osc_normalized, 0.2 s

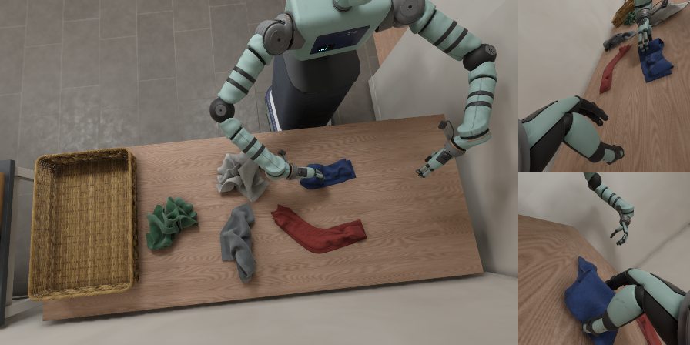R 534 -163 27, 13 38 -92, 31 86 40, 59, tips 13 8 106, 18 78 107, 4 82 106. L 608 226 151, 0 -1 -100, -64 77 0, 46, tips 13 -10 105, 18 -69 106, 3 -69 106. Base. Camera 700 -414 1186, -19 3 -98, 22 98 -1

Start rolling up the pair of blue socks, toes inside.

[0.000, 0.000, -0.007, 0.019, -0.014, -0.001, -0.40, 0.000, 0.010, 0.001, 0.000, -0.009, 0.000, 0.000, -0.006, 0.000, 0.000, 0.000, 0.000, 0.000, 0.000, 0.000, -0.14, 0.000, 0.000, 0.000, 0.000, 0.000, 0.000, 0.000, 0.000, 0.000, 0.000, 0.000, 0.000]
